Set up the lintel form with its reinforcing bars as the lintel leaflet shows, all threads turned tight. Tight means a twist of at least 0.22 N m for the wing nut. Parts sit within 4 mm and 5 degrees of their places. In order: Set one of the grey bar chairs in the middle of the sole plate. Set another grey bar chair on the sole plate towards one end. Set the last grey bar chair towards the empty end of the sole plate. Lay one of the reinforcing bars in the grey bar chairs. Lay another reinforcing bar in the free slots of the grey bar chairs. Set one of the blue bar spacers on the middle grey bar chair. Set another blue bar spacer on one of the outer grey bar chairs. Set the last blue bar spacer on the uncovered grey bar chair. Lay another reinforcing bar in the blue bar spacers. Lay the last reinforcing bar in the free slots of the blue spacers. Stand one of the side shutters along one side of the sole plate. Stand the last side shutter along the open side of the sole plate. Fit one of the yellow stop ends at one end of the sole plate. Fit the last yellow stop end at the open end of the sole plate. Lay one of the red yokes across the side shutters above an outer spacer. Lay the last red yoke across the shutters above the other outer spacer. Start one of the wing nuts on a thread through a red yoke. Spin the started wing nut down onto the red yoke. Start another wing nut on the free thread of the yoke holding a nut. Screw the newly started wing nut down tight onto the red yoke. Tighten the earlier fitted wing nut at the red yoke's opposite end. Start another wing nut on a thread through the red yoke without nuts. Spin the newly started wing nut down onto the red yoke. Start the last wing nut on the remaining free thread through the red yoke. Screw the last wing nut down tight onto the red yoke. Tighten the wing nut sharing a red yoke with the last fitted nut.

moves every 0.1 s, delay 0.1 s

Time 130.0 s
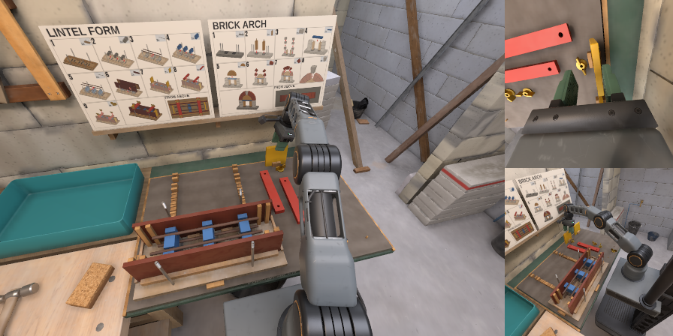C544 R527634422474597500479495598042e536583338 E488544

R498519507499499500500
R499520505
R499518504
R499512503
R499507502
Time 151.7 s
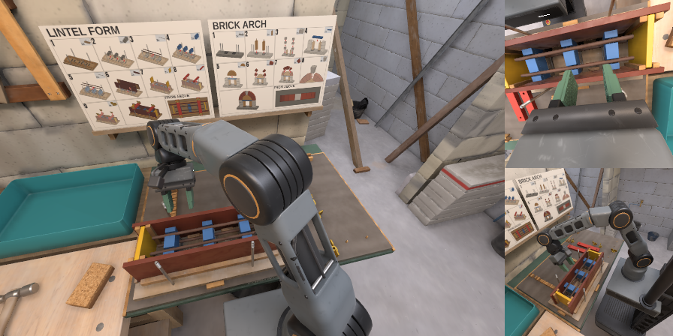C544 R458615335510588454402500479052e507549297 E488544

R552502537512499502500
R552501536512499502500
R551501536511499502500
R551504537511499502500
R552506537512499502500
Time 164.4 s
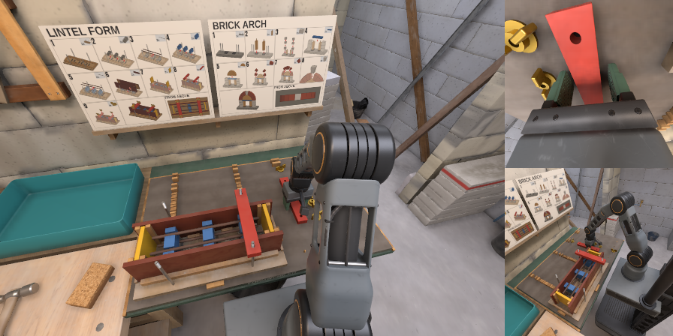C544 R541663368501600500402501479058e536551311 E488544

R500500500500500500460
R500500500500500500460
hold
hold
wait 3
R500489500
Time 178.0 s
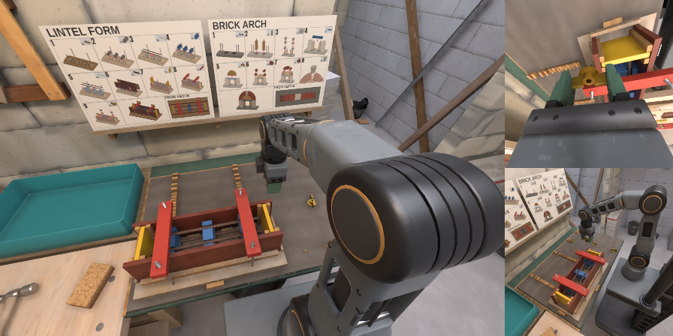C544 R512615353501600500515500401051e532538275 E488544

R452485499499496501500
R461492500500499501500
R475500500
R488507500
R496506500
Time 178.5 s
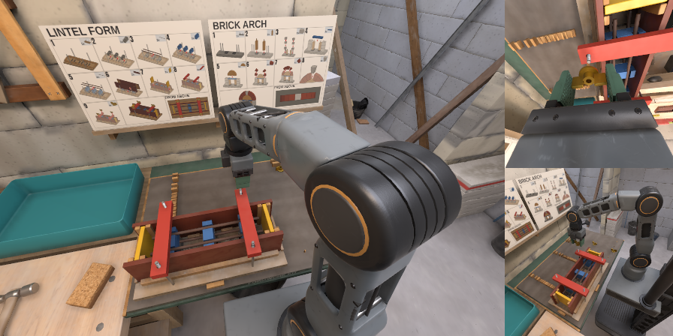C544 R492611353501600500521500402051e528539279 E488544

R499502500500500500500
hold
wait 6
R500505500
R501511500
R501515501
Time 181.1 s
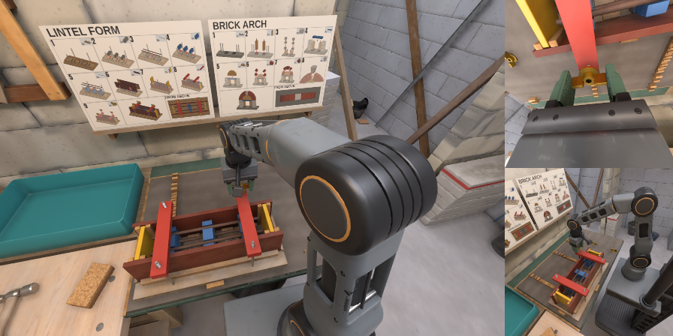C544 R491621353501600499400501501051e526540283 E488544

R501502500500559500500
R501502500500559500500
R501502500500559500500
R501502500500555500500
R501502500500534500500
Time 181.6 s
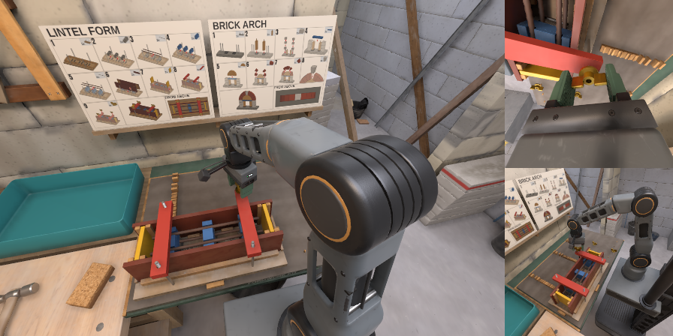C544 R491621353500600499457501590051e526539283 E488544

R501502500500512500500
hold
hold
R501502500500500500510
hold
hold
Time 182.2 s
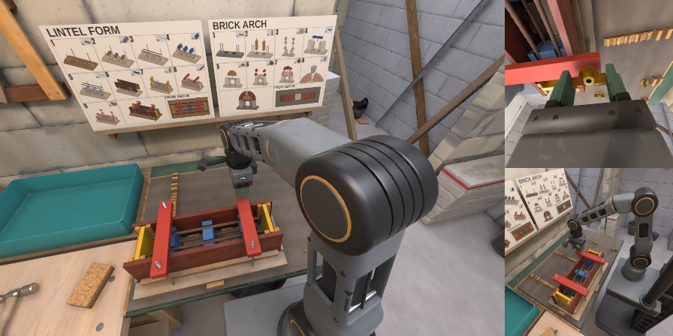C544 R491621353500600499476501597051e526539283 E488544

hold
hold
hold
R501499500
R507496502
R514494504
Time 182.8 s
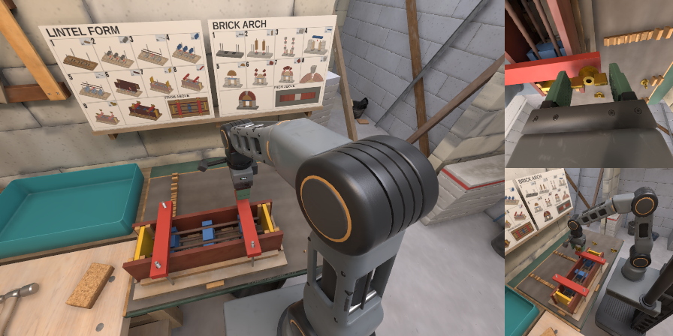C544 R492622353500600499475501597061e526539283 E488544

R522493503
R526494499
R521496486
R513497474
R500498468
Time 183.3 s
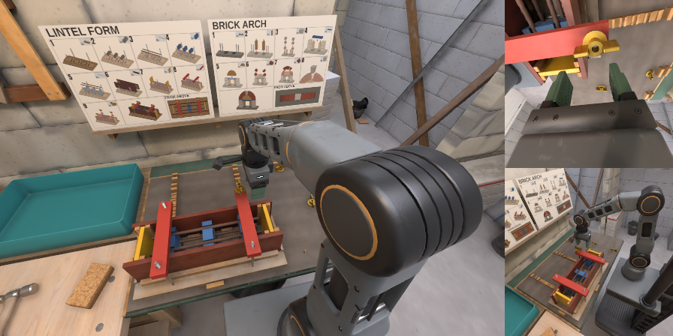C544 R503619349500600499475500597061e530538277 E488544

R486500469
R470501477
R459501487
R459501501
R468501514
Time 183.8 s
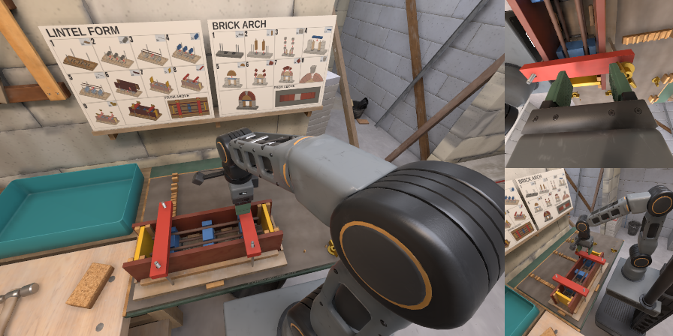C544 R488619339501600500476500597061e531538273 E488544

R489501525
R510501529
R530501524
R541501515
R541501500
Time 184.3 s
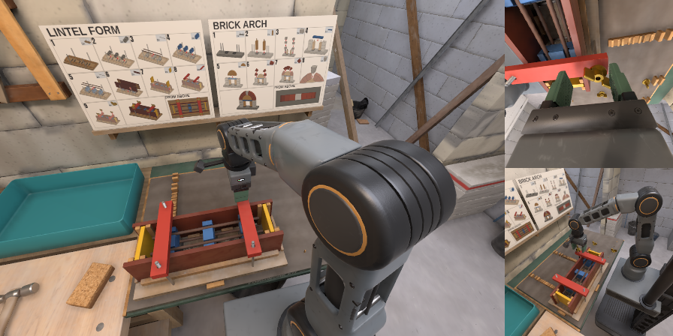C544 R495619350500600499475501597061e529539279 E488544

R532500486
R511500475
R490501471500500499500
R470501476
R459501485
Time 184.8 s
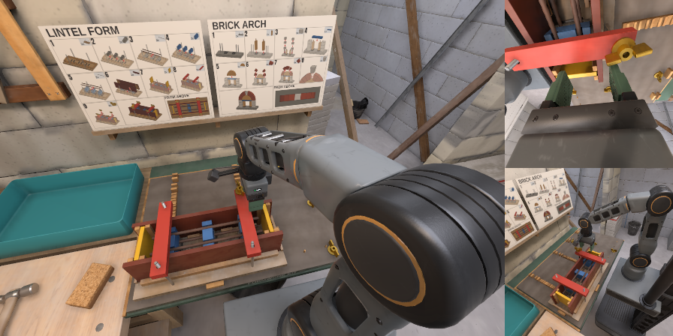C544 R497620339500600500476500597061e532538270 E488544

R459501500
R469501514
R489501525
R510501529
R530501524
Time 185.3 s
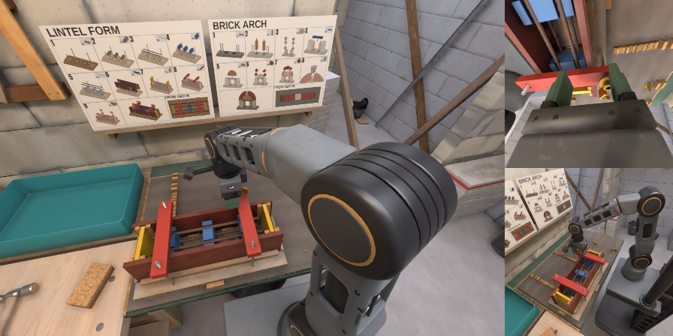C544 R486620347501600499476501597061e527539280 E488544

R541501515
R541501499
R531500486
R511500475
R491501471
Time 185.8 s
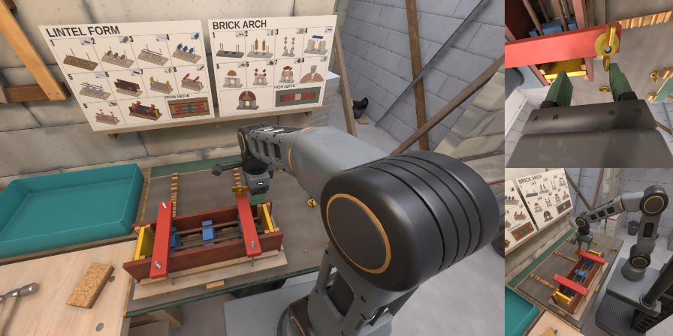C544 R502621344500600500476500597061e532538272 E488544

R471501476
R459501486
R459501501
R469501514
R489501524
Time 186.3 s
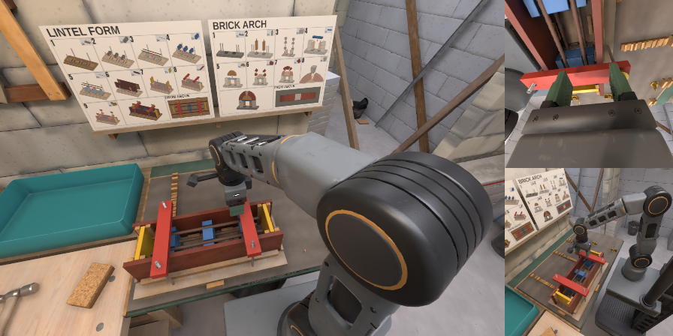C544 R486621340501600500475501597061e530538274 E488544

R509501528
R530501524
R541501515
R541500500
R531500486
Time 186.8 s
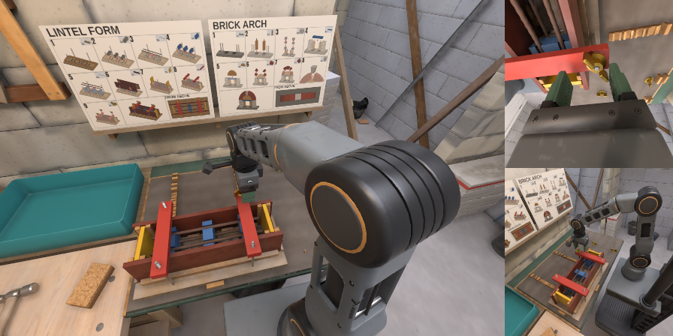C544 R499622349500600499475501597061e529538278 E488544

R511501475
R491501471
R471501476
R458501485
R459501501
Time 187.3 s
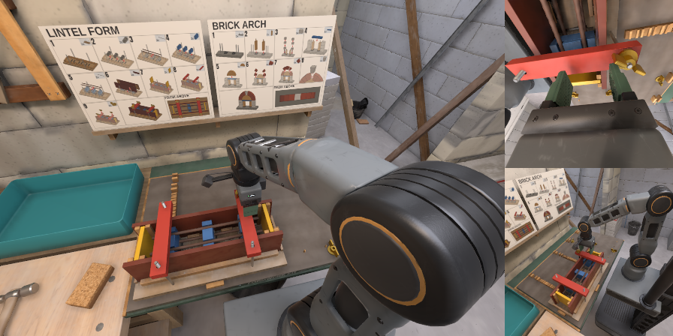C544 R494622338501600500476500597061e532538271 E488544

R468501515
R482501527
R496500533
R511498528
R520495519
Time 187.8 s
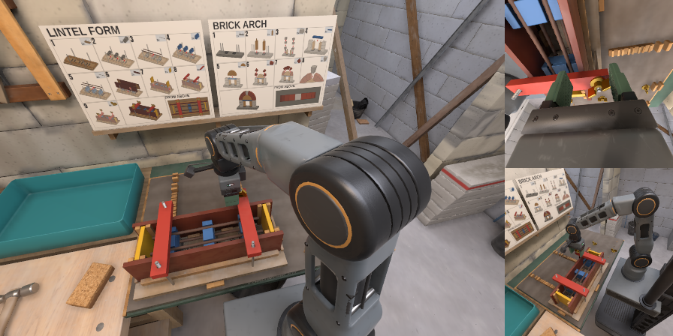C544 R485622350500600499476501597061e525540283 E488544

R518491509
R513488503
R507492500
hold
hold
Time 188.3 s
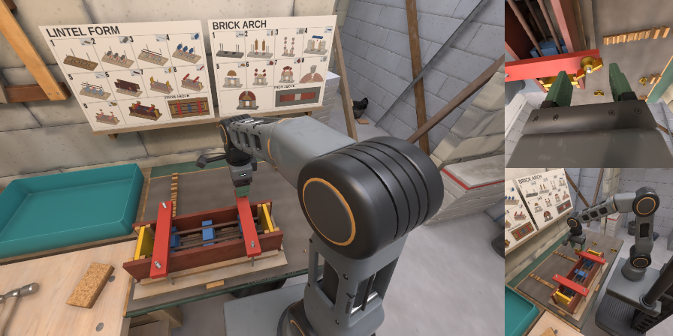C544 R491618353500600499475501597061e527539282 E488544

hold
R503494501500496500500
R508489502500490500500
R518495505500478500500
R527505507500467500513
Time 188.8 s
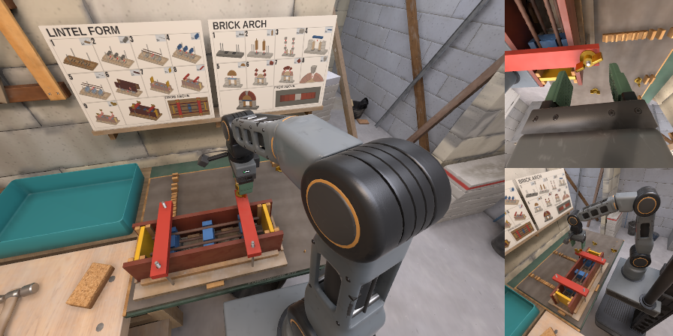C544 R495616354500600499459501591061e528539281 E488544

R534513509500459500500
R538517510500454500500
R539518510500452500500
R538518511500452499500
R539518511501451499500
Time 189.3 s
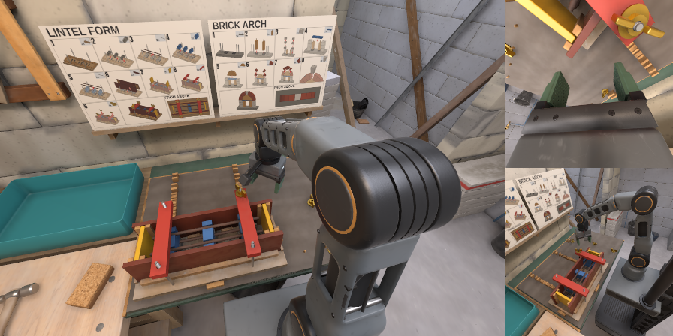C544 R513624358500600499408500539074e530539283 E488544

R539518511501451500500
R538517510500452500500
R539518510500452499500
R538518510500452499500
R539518510500451499500
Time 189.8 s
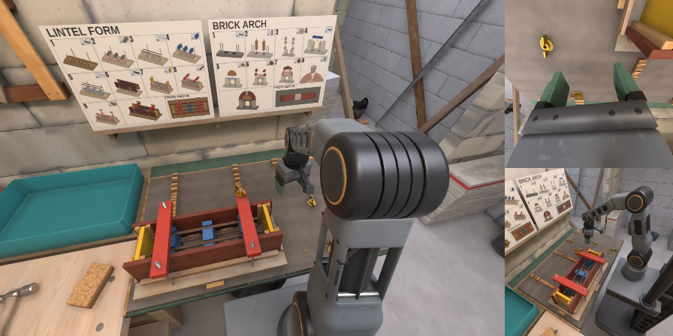C544 R534634364500600499413500450074e534541290 E488544

R539517511501452500500
R538517511501453500500
R533517509500458499500
R528516508500464499500
R519515505500476500500
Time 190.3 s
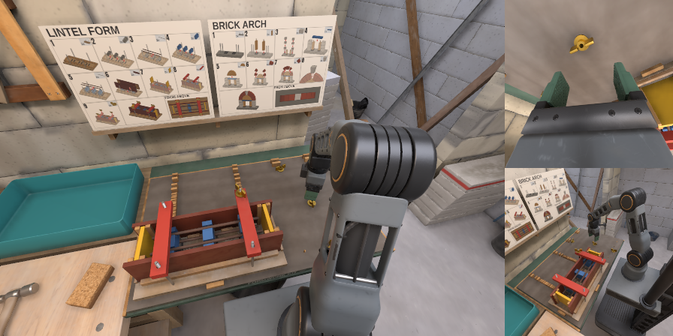C544 R555644369500600499486499401074e541546301 E488544

R510513503500487500500
R503508501500494499500
R501502500
hold
hold
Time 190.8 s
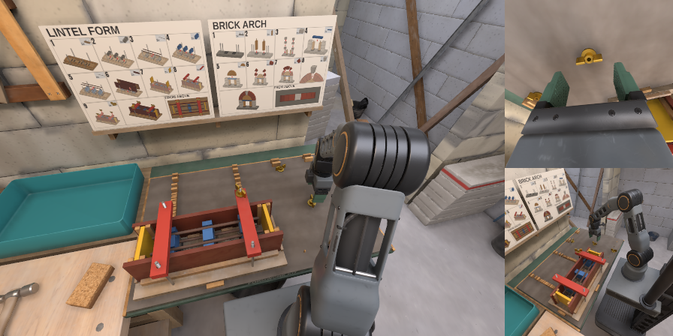C544 R558648370501600499499499400074e542547304 E488544

hold
R500510500501501500500
R500520499501501501500
R500527499
R500527500
R500523500
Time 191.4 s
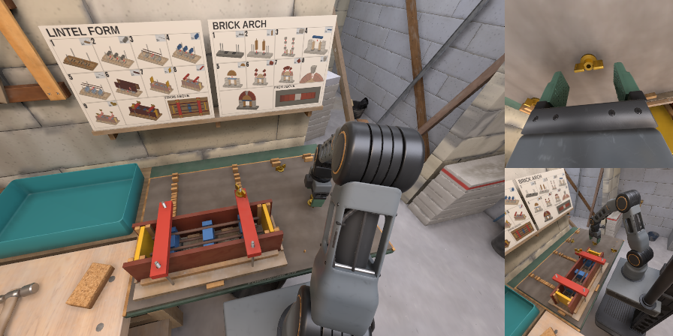C544 R558657370500600500498500400074e544551309 E488544

R500517500
R500509500
R500503500
hold
R500500500500500500460
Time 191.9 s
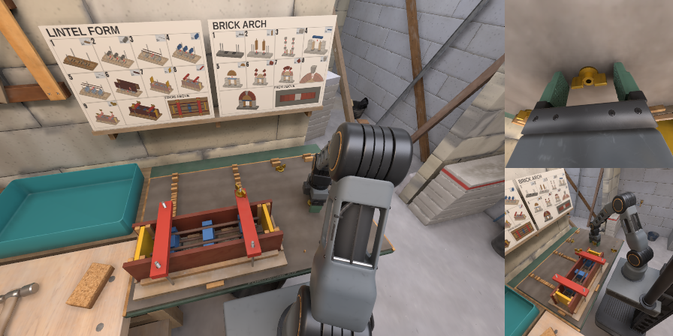C544 R558663370500600500498500400074e544552312 E488544

R500500500500500500460
R500500500500500500460
hold
R500500500500500500460
R500499500500500500460
R500499500500500500490
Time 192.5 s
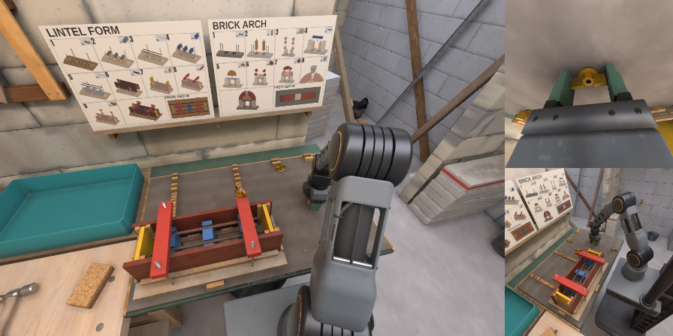C544 R558663370500600500498500400052e544552312 E488544

R500500500500500500490
R500500500500500500490
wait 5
R498490499
R495480495
R486472485500498500500
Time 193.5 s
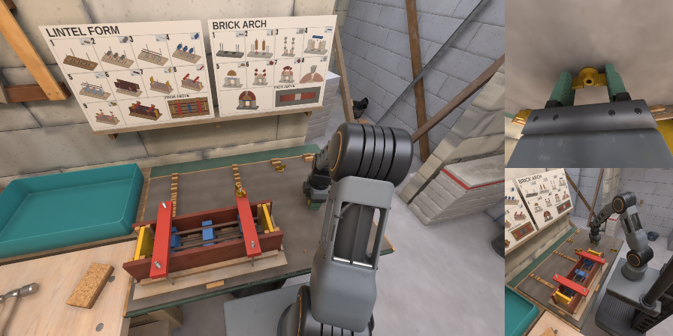C544 R557660369500600500498500400051e543550309 E488544

R476468475500497500500
R469467467500496500500
R465469464500496500500
R465471463499496500500
R465471463499496500500
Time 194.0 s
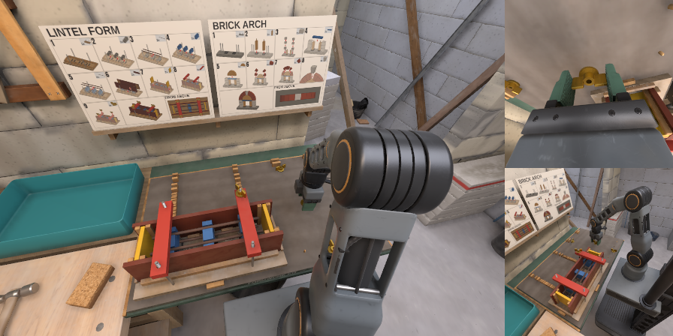C544 R543643354501600501504501400051e535540285 E488544

R464470462499496501500
R464470462499496501500
R464471463499496501500
R464471463499495501500
R464470463499495500500
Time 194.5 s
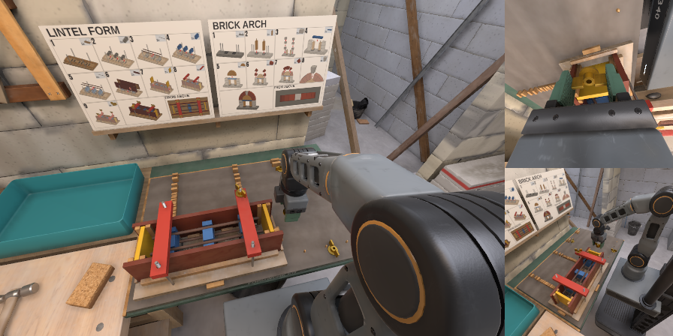C544 R523627334500600501511501401051e536538257 E488544

R464470463500496500500
R465471464499496501500
R467474465499496501500
R472480471499497501500
R478487478499498501500
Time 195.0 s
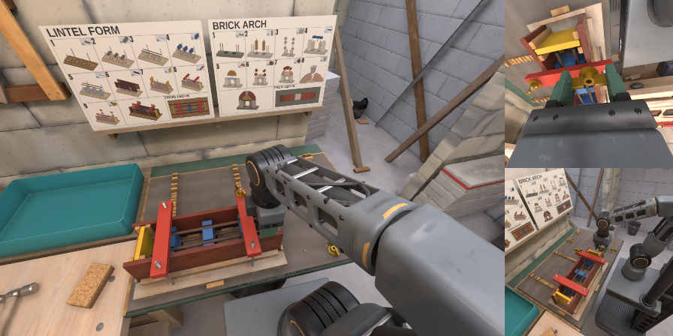C544 R505612315501600501519501402051e550542244 E488544

R487497487499498500500
R493505494
hold
hold
R500500500
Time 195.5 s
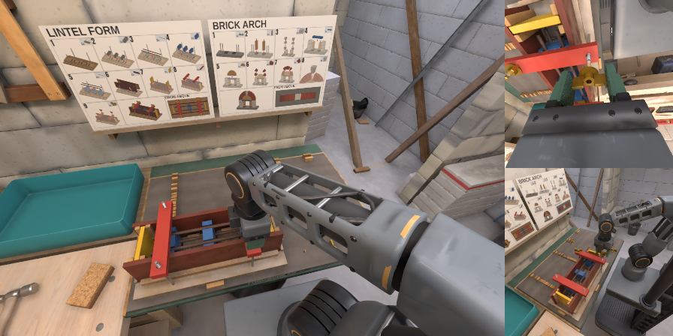C544 R500612310501600500521500402051e552542246 E488544

hold
hold
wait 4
R501505501
R502511501
R502515500
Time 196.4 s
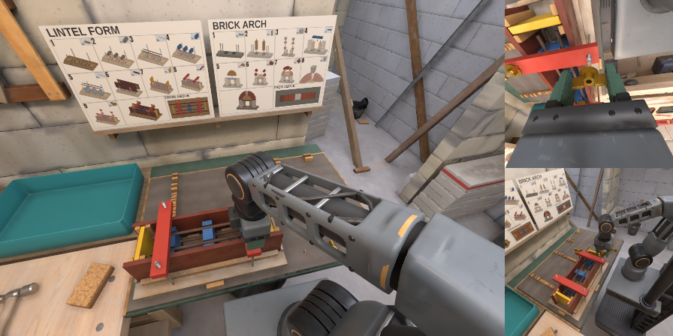C544 R500613310500600500521500402051e551542246 E488544

R501515500
R500512500
R500509500
R500506500
R500504500500504500500
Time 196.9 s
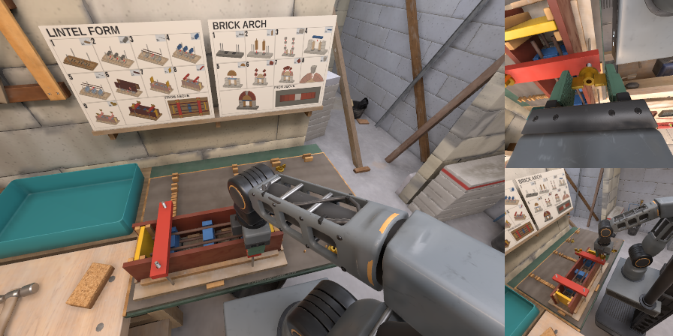C544 R501620310501600500521500402051e550542247 E488544

R500503500500522500500
R500502500500541501500
R500502500499551501500
R500502500499553501500
R500502500500553500500
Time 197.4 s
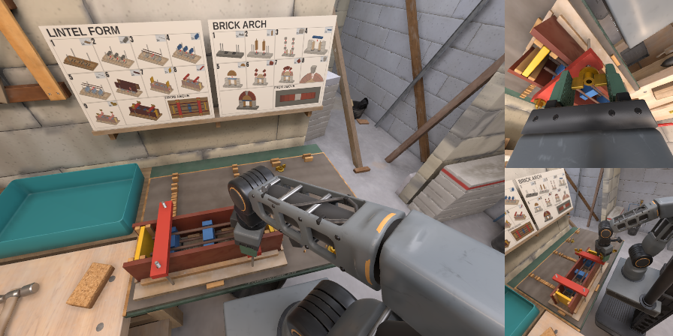C544 R501621310500600500451500413051e550542248 E488544

R500501500499553501500
R500501500499553501500
R500501500500553501500
R500501500500553501500
R500501500500553501500
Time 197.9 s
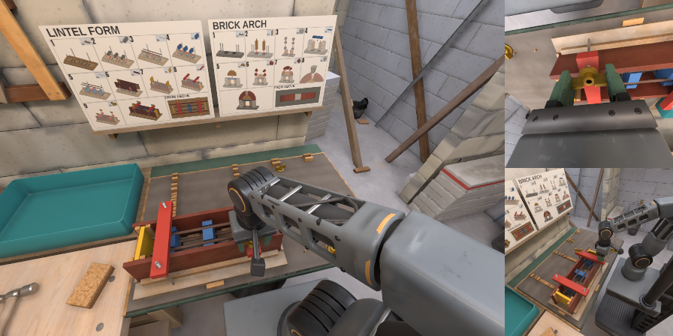C544 R500621310501600500400501494051e550541248 E488544

R500501500500553501500
R500501500500553501500
R500501500500553501500
R500501500500549501500
R500501500500530501500
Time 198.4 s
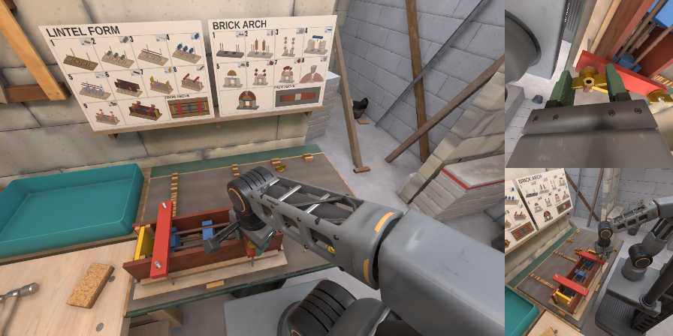C544 R500621310501600500439501580051e550541248 E488544

hold
hold
R500501500500500501500
R500501500500500501510
hold
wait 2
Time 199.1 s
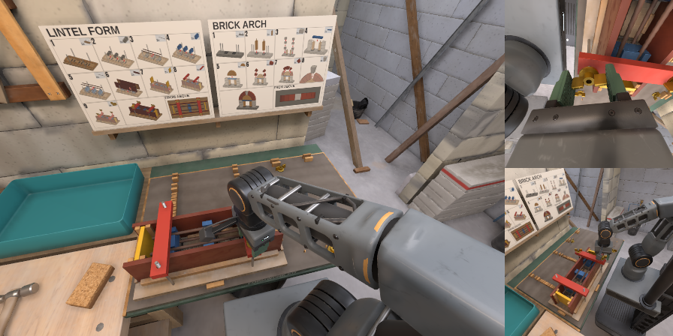C544 R500622310500600500447501585059e550541248 E488544

R499499499
R494496496
R488494492
R480493491
R475494494
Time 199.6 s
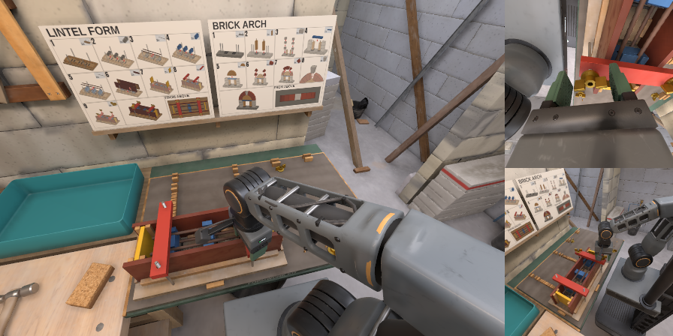C544 R497620307500600500447500585061e551541250 E488544

R475496507
R480498521
R491500530
R504500533
R522500531
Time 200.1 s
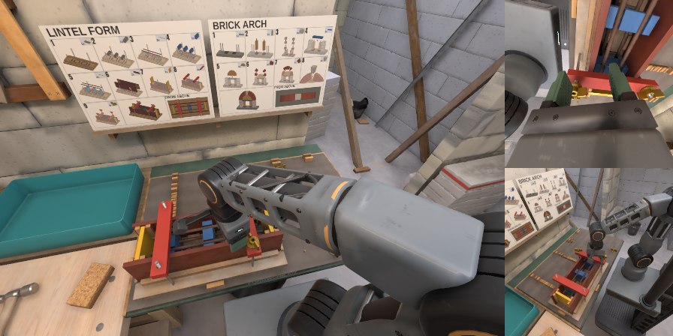C544 R488618316500600499447501585061e541538259 E488544

R535501526
R539501512
R534500496501500499500
R518500480
R500501470
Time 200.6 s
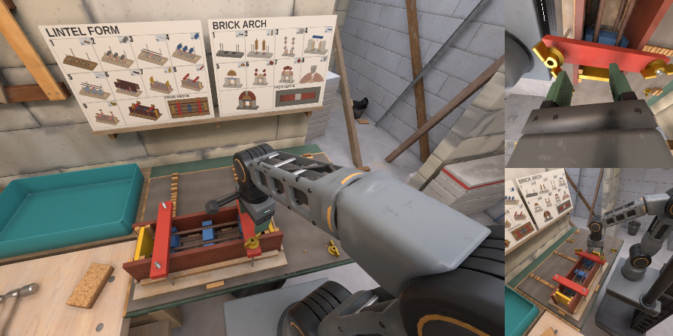C544 R504619322500600500447500585061e543540251 E488544

R480501468
R466501473
R461501487
R465501504
R482501520
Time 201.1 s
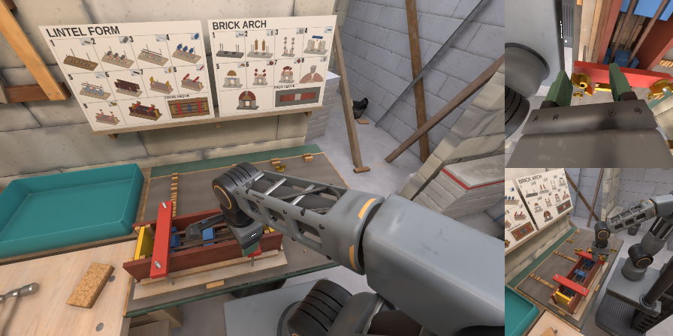C544 R490619311501600500447500585061e545539257 E488544

R500501530
R521501532
R535501527
R539501512
R533501496
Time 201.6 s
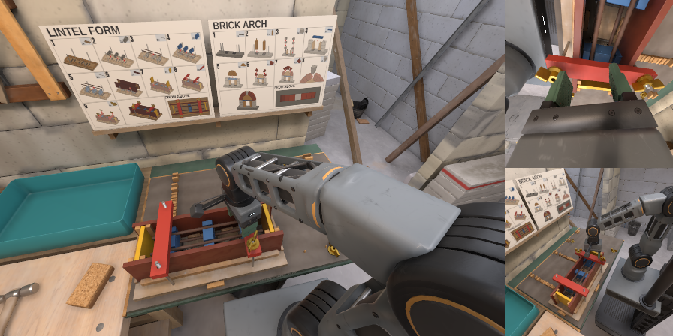C544 R496620324500600500447500585061e540538259 E488544

R517500480
R500501470
R480501468
R465501473
R461501488
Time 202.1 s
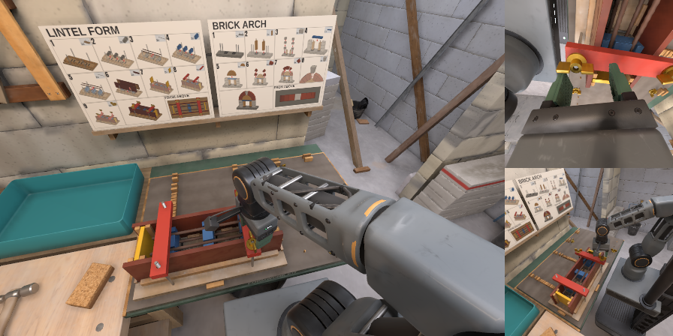C544 R500620314500600501447500585061e547541250 E488544

R466501504
R482501520
R500501530
R520500532
R535500527
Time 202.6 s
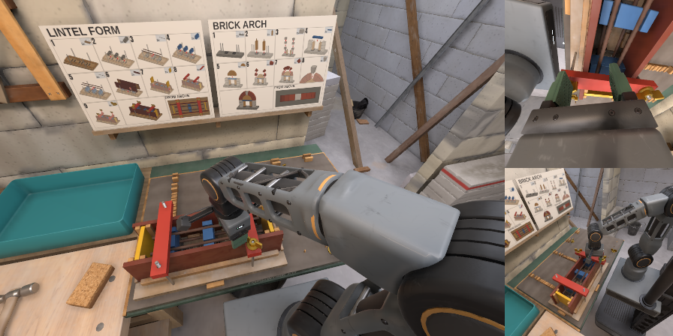C544 R489621319501600500447500585061e540538260 E488544

R540501512
R534501496
R518501480
R500501470
R480501468
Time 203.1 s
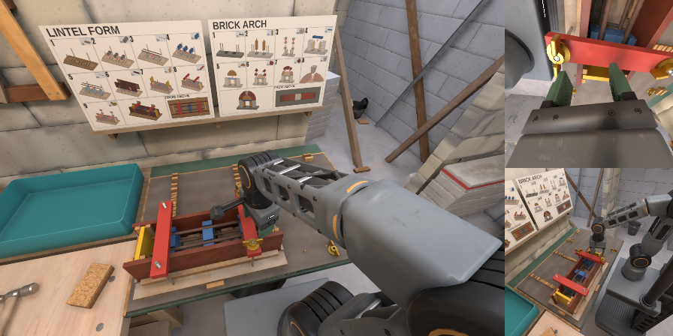C544 R504621319500600500447500585061e545540250 E488544

R465501473
R461501487
R465501504
R481501520
R500501530
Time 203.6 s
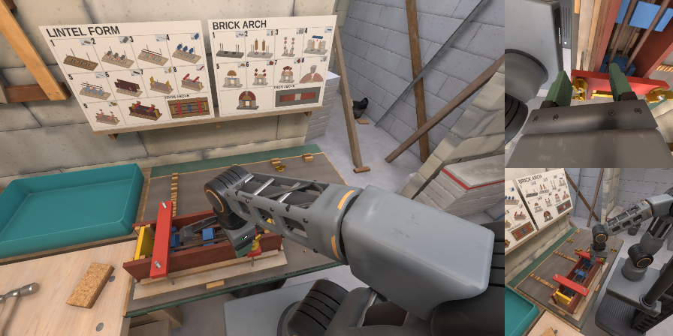C544 R487622312501600500447500585061e542538259 E488544

R521500532
R535500528
R539500513
R535501496
R524501479
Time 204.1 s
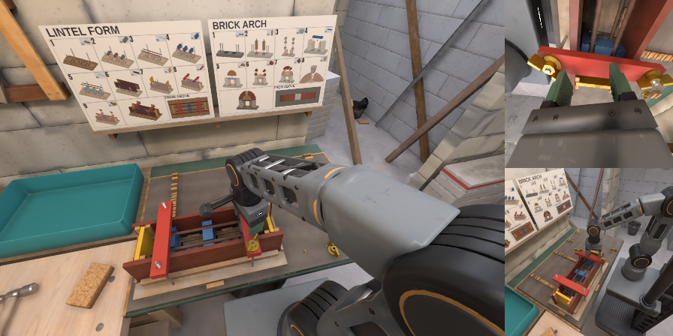C544 R501622324500600500447500585061e541539255 E488544

R513501469
R499501470
R488500476
R485500486
R488501493499496500500
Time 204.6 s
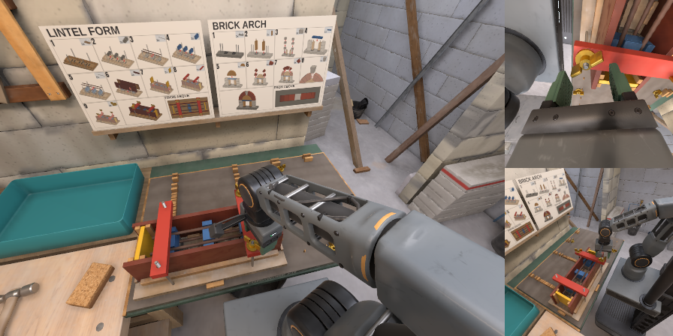C544 R503623311500600501447500585061e549542247 E488544

R493504498499479500500
R498506500500464500500
R500505500500472501500
hold
hold
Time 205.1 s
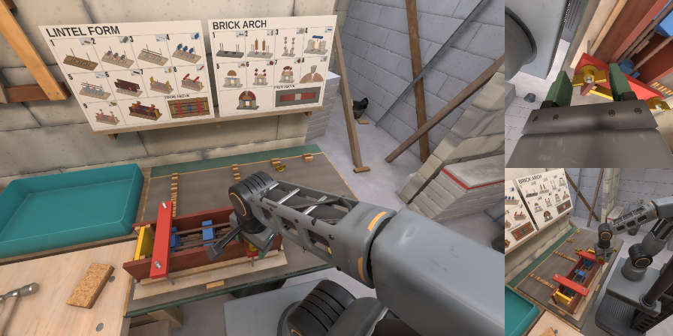C544 R501625310500600500419500559061e549541249 E488544

hold
R500500500500495500500
R500500500500491500460
R500500500500494500460
R500500500500498500460
